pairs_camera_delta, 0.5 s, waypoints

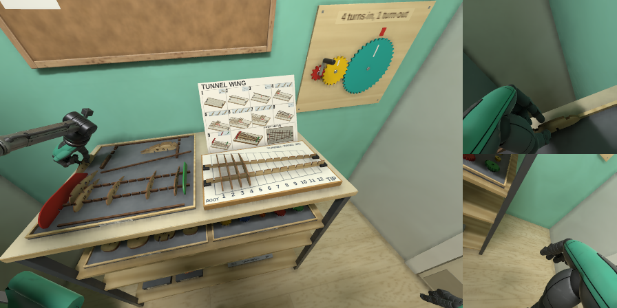R 502 414 362, 4 78 63, 26 -62 74, 96, tips 15 -12 123, 21 106 124, 4 106 125, -13 107 122, -28 104 102. L -606 28 626, -11 62 78, 96 -14 25, 4, tips 15 -33 124, 15 -61 125, 7 -43 74, -10 -40 66, -21 -39 59. Base. Head 15 30. Camera 1281, -4 -78 -63

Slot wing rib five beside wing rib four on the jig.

R: position x=+0 y=+1 z=+0 rotation rx=-0.1 ry=-0.1 rz=+0.1 thumb thumb_x=+0 thumb_y=+0 thumb_z=+0 index index_x=+0 index_y=+0 index_z=+0 ring ring_x=+0 ring_y=+0 ring_z=+0 | L: position x=+0 y=+0 z=+0 grip=-4 thumb thumb_x=+0 thumb_y=-7 thumb_z=+0 index index_x=+0 index_y=+5 index_z=+0 middle middle_x=+0 middle_y=+0 middle_z=+0 ring ring_x=+0 ring_y=+0 ring_z=+0 little little_x=+0 little_y=+0 little_z=+0 | base forward=+0 left=+0 turn_left=+0.0
